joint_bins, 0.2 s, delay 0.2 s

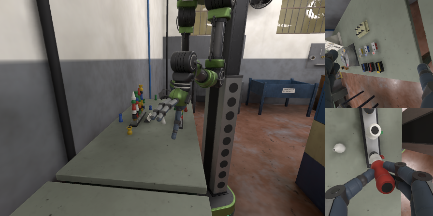R joints -71 -20 122 -32 -104 -100, 189 -10 182, -17 -3 -98, -94 31 16, 12, tips 0 -14 145, 12 15 146, -12 16 146. L joints 43 -6 116 0 -105 0, 405 523 242, 52 49 -70, -51 -47 -72, 126, tips 0 75 145, 12 -74 147, -12 -74 147. Torso joints 800. Base. Camera 524 1011 462, -20 -93 -29, -98 21 0

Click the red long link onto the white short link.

129 127 120 130 137 133 0 128 128 128 128 128 128 128 128 128 128 128 128 128 128 128 255 128 128 128 128 128 128 128 128 128 128 128 128 128
